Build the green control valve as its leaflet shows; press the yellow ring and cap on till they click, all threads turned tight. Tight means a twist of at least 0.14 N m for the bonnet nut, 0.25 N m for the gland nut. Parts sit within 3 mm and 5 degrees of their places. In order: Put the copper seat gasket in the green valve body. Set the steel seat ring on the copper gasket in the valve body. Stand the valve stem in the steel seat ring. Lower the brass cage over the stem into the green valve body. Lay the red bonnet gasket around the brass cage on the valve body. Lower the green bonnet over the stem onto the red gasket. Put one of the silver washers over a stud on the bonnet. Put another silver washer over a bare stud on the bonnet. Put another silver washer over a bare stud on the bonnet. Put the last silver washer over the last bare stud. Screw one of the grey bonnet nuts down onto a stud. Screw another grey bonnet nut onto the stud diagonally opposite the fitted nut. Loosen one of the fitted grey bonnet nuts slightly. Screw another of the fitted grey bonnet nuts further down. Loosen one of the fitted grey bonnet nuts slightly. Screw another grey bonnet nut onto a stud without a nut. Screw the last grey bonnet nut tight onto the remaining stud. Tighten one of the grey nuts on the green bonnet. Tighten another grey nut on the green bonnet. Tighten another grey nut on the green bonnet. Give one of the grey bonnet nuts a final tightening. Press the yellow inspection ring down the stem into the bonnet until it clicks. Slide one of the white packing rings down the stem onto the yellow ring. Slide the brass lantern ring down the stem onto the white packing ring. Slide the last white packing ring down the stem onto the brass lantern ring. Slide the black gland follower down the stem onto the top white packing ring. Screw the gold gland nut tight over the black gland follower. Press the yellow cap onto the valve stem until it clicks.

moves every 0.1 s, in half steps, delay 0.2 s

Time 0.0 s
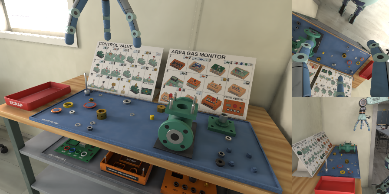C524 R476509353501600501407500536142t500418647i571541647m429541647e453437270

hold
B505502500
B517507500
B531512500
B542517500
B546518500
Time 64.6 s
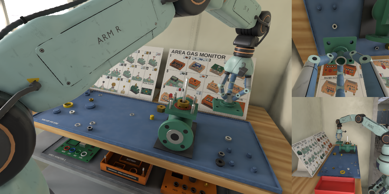C524 R584554390500600500438500579022t500482645i517508646m482510645e513483341

R447406480
R435418477
R422430471498498501500
R412440469
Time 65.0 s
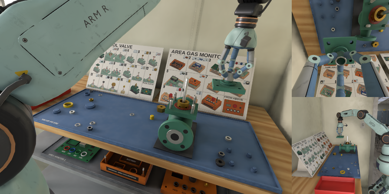C524 R576533388500600501438500578022t500483645i517509646m482511645e505471337

R407454469500498500500
R407462467i460482467m538479468
R407470467
R411480467499498503500
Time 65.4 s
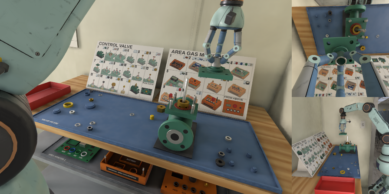C524 R557521381501600501437500577022t500483645i517509646m482511645e488454328

R430500475
R453514484
R480512494
hold
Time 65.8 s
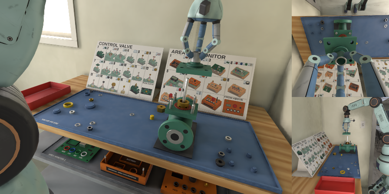C524 R538518374500600501436500577022t500483645i517509646m482511645e473445318

Rt500529481i459482467m539479467
hold
hold
R497512497500504500500i459482466m538479468
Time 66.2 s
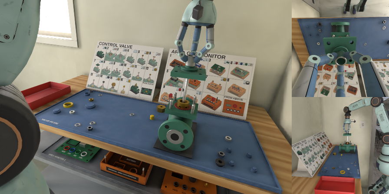C524 R536520374500600500436500577022t500483645i517509646m482511645e471444317

R497530497500508500500
R498530496500506500500
R499520498
R499514498
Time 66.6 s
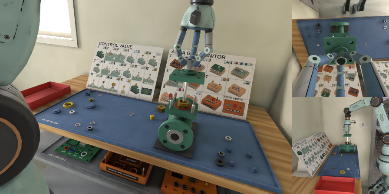C524 R536524373500600500438500579022t500483645i516510646m482511646e472444318

R499510498
R500502500
R500496500t500528482i459482466m539480468
hold
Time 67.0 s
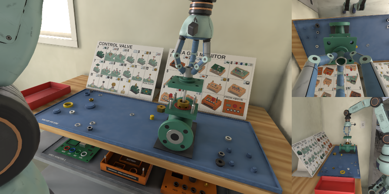C524 R536530373500600500439500579022t500483645i516510646m481511646e472444318

hold
hold
hold
hold
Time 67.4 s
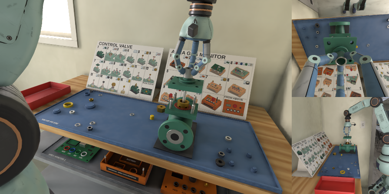C524 R536530373500600500439500579022t500483645i516510646m481511646e472445319

R497492499
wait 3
R499510498
R499528498500498500500t499527483i459483466m540480467
R499534498500496500500
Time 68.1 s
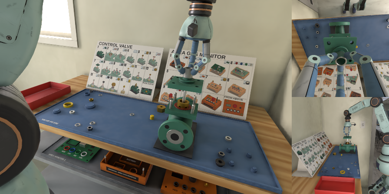C524 R536530373500600500439500579022t500483645i516510646m481511646e472444318

R500530500
R499522498
R499514498
R499510498
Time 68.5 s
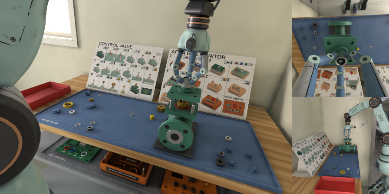C524 R536539373500600500437500578022t500483645i516510646m481511646e474445320

R498508501
hold
hold
hold
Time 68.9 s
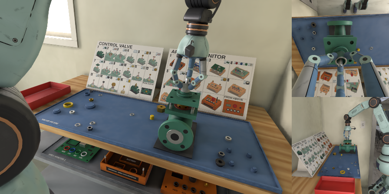C524 R536542373500600500437500578022t500483645i516510646m481511646e475446321

R499504498
R499514498t499526484m540481467
R500516500
R500510500
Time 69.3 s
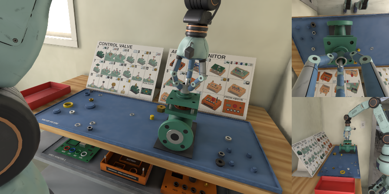C524 R536544373500600500437500578022t500483645i516510646m481511646e475446321

R499508498
R499506498
hold
hold
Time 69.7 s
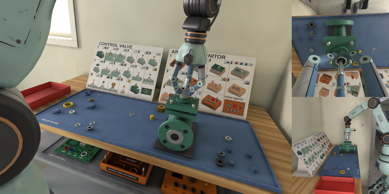C524 R536548373500600500437500578022t500483645i516510646m482511646e476447322

hold
R500500500t500514494i476489487m524489487
Rt500499500i499500500m501500500
Rt500498500i501501500m498501500
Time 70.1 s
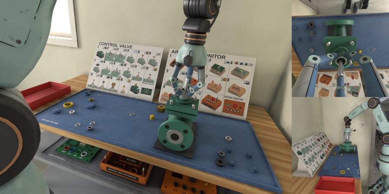C524 R536548373500600500437500578022t500483645i516510646m482511646e477447322

Rt500497500i503502500m497502500
Rt500495500i505503500m496502500
Rt500494500i505503499m496502500
Ri503502500m499501500
